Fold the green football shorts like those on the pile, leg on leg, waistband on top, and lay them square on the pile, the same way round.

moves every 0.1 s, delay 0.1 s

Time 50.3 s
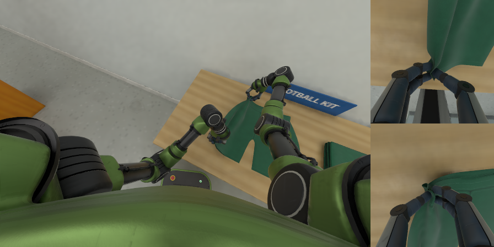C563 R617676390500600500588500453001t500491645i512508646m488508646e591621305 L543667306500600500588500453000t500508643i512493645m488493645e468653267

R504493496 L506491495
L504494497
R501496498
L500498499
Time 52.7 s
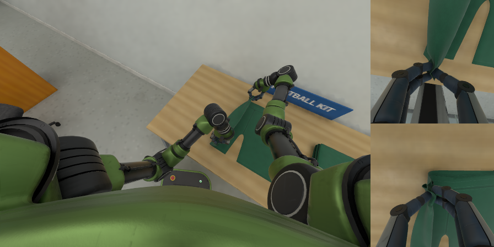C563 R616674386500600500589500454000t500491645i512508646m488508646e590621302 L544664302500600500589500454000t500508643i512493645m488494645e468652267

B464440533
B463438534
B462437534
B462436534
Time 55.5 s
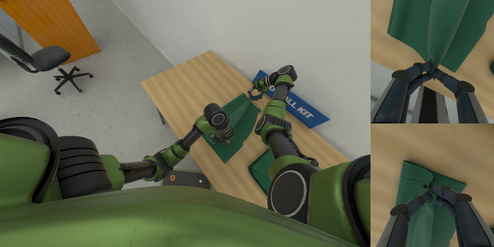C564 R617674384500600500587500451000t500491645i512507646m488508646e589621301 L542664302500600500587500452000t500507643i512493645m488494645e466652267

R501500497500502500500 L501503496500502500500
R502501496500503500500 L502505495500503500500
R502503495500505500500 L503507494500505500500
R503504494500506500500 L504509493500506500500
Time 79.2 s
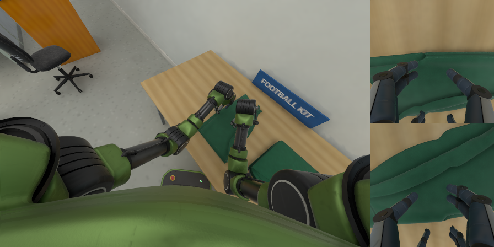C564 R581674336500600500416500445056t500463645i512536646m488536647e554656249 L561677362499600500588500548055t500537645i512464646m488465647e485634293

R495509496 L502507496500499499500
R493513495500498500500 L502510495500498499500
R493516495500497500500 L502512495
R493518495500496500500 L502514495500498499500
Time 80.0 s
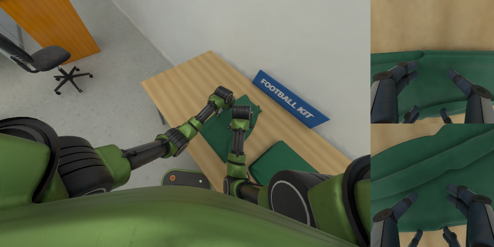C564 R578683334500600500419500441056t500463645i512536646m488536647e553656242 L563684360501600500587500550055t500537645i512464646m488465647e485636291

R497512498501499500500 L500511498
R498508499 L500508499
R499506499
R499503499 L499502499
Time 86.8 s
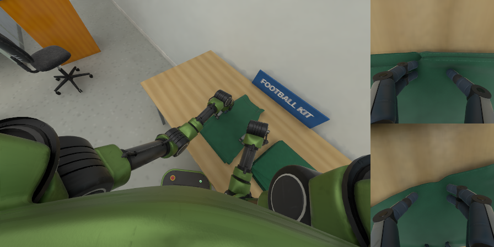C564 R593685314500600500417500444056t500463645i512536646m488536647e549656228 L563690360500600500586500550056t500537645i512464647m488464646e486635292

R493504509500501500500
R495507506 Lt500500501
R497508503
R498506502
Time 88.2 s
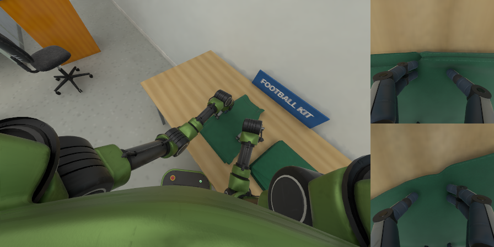C564 R591689318500600500416500445056t500463645i512536646m488536647e550656230 L563690360500600500586500550056t500537646i512464647m488464647e486635292

R499504500
R499505500 Lt500499500
hold
hold
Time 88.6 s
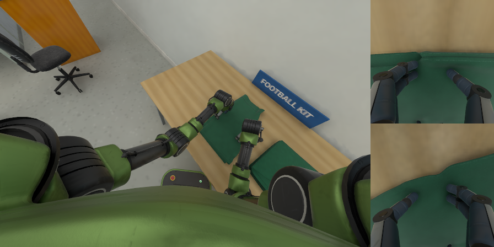C564 R591690318500600500416500445055t500463645i512536646m488535646e550656230 L563690361500600500586500550056t500537646i512464647m488464646e486635292

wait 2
Ri500501501 Li500500501
Rm500501501
Lm500501501
hold
R500503499t500500501
Rm500502501 Lm500501500
Li500500499
R499503499t500504500i500496500m500496500 Lt500495500i500505500m500505500
Rt500505500i500495500m500495500
Rt500505500m500495500 Lt500495500i500505500
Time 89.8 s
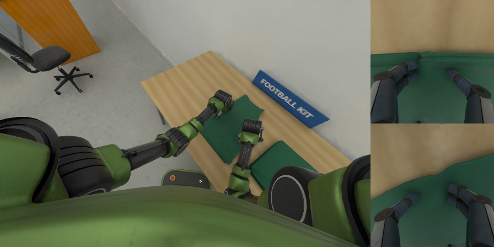C564 R591690319500600500416499445055t500464646i512536647m488536647e550656230 L564690361500600500586500550055t500537646i512465647m488464646e486635292

Rt500506500i500495500m500495500 L499504499t500495500i500506500m500505500
Rt500506500i500495500m500495500 Lt500495500m500505500
Rt500506500i500495500m500495500 Lt500494500i500506500m500505500
Rt500506499i500495500m500495500 L499505499t500494500i500506500m500505500
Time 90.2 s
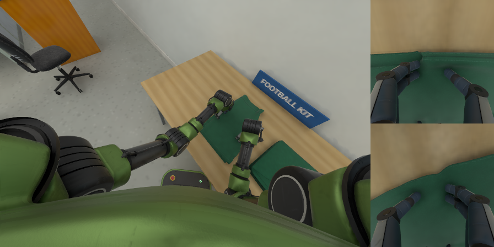C564 R591690318500600500416499445046t500469646i512533647m488532647e550656230 L564690361500600500586500550047t500532646i512469647m488468646e486635292

Rt500506499i500495500m500495500 Lt500494499m500505500
Rt500506500i500495500m500495500 Lt500494499i500506499
Rt500505500i500495500m500495500 Lt500494500i500506500m500505501
Rt500505500i500495500m500495500 Lm500504500
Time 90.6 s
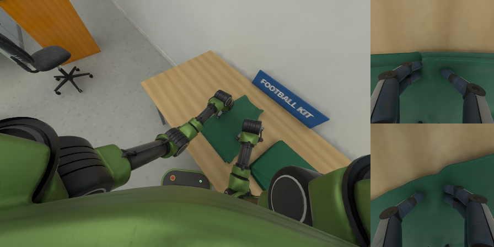C564 R591690318500600500416499445037t500475646i512529647m488529647e550656230 L564690361500600500586500550038t500527645i512472647m488471646e486635292

Rt500506500i500495500m500495500 Lt500495500i500505500m500504500
Rt500506500i500495500m500495500 Lt500494500i500506500m500505500
Rt500506500i500495500m500495500 Lt500494499
Rt500506500i500495500m500495500 Lt500494500i500506500
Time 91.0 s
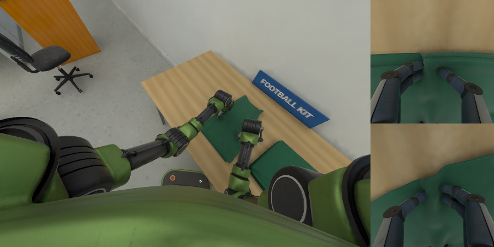C564 R591690319500600500416500445029t500480646i512526647m488526647e550656230 L564690361500600500586500550031t500523646i512476647m488474646e486635292

R500503499t500506500i500495500m500495500 Lt500494500i500506500m500504501
Rt500507499i500495500m500494500 Li500506500m500504501
Rt500507499i500494500m500494500 Lt500494499i500506499m500504500
Rt500502499i500494500m500494500 Lt500493499i500507499m500505500
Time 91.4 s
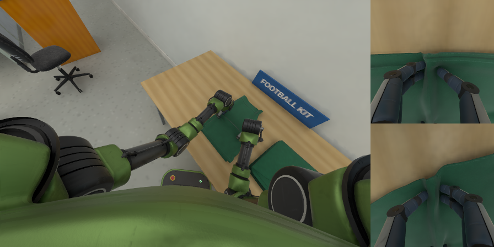C564 R591690319500600500416500445020t500485646i512522647m488522647e550656230 L564690361500600500586500550021t500518646i512480647m488478647e486635292

Ri500494499m500494499 Li500507499m500505500
Ri500494499m500494499 Lt500499499m500505500
Ri500494499m500494499 Li500506499m500505500
Rm500495500 Li500501500m500505500
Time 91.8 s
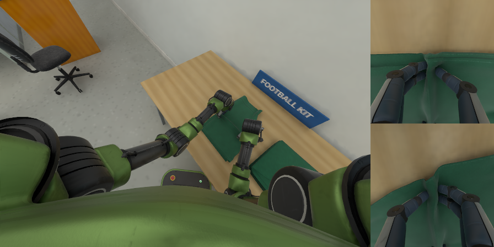C564 R591690319500600500416500445016t500485646i512518647m488518647e550656230 L564690361501600500586500550016t500515646i512483647m488481647e486635292

Ri500495500m500495500 Lm500505500
Ri500495500m500495500 Lt500489495i500509496m500508497
Ri500495500m500494500 Lt500477489i500519492m500517493
Ri500494500m500494500 L500504499t500470482i500525488m500523489
Ri500494500m500499500 Lt500476486m500519491
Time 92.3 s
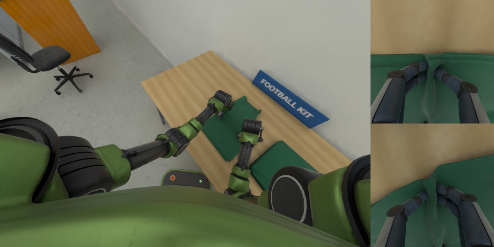C564 R591690319500600500416500445013t500484646i512514647m488514647e550656230 L564690361500600500586500550003t500508642i512488645m488488644e486635292

Ri500494499 L499503499m500518492
Rt500507498i500494498m500494498 L499504499
Rt500519491i500485493m500484493 L499505499
R500503499t500529484i500477489m500476489
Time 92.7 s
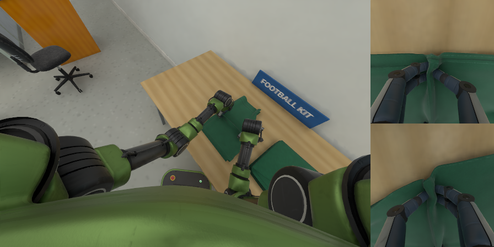C564 R591690318500600500416500445005t500488645i512510646m488510646e550656230 L564690361501600500586499550002t500508641i512488645m488488644e486635292

Rt500529482i500477488m500476488
hold
R499503499
hold
R499504499
hold
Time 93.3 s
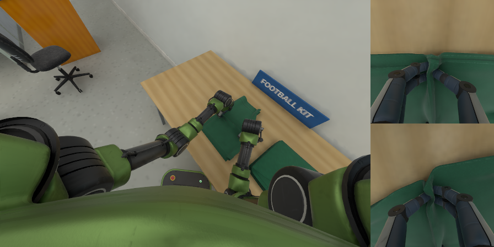C564 R591690319500600500416500445001t500489644i512507645m488508645e550656230 L564690361501600500586499550002t500508641i512488645m488488644e486635292

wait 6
R499503498
hold
hold
hold
hold
L499504499
R499504499
hold
hold
hold
R499503498 L499505499
hold
hold
hold
R500504499
L498504499
hold
hold
L499505499
R499503498
hold
hold
R499502499 L499504499
R499500499 L499502499
R499497499 L499499499
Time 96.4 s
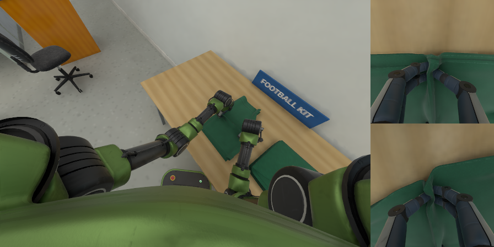C564 R591690319500600500416500445001t500489644i512507645m488508645e550656230 L564690361501600500586499550002t500508641i512488645m488489644e486635292

R499493498 L499494499
R499487498 L499488498
R499482499 L499482498
R499477499 L499477498
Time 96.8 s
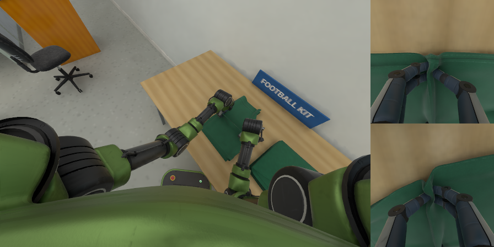C564 R591688318500600500416500445001t500490644i512507645m488508645e550656229 L563688360500600500586500550002t500508641i512488645m488489644e485635291

R500473499 L499473499
R500471500 L499471500
R500470500 L499470500500500501500
R499470500 L499469500
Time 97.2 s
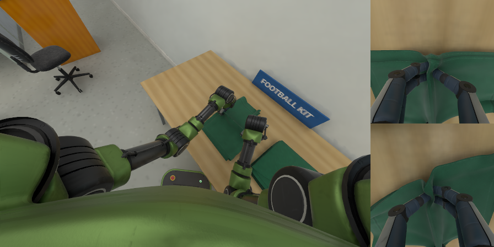C564 R591680318500600500416500445001t500490644i512507645m488508645e551656232 L563680360500600500586500550002t500507641i512488645m488489644e486635291

R499470500 L499469500
R499470500 L499469500
R499470501 L499470501
R499472501 L499472502
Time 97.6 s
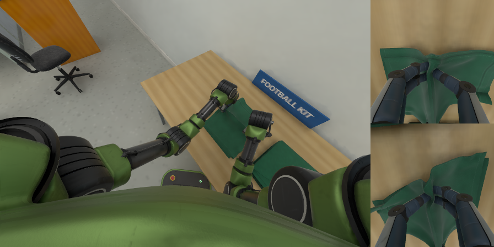C564 R591669318500600500416500445001t500490644i512507645m488508645e553656238 L563670360500600500586500550002t500507641i512488645m488489644e487633293

R499475501 L499475502
R499480501 L499479501
R499484501 L499483500
R499488500 L499487500
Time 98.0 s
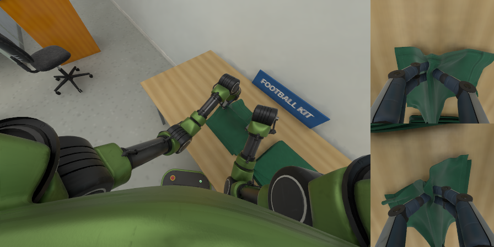C564 R591663319500600500416500445001t500490644i512507645m488508645e554656241 L563663361500600500586500550002t500507641i512488645m488489644e488632294

R499491500 L499491500
hold
hold
hold
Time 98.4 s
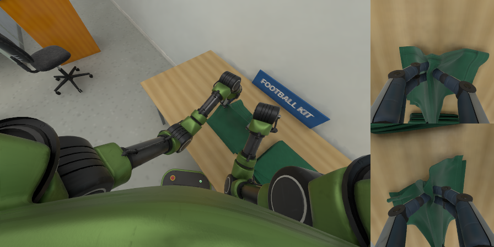C564 R591660319500600500416500445001t500490644i512507645m488508645e555656244 L563661361499600500586500550002t500507641i512488645m488489644e489631295

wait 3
R500497499 L499497499
R500495500500500499500 L500495500500500499500
R500491500 L500491501501500499500
R500488501501500498500 L500487502501500498500
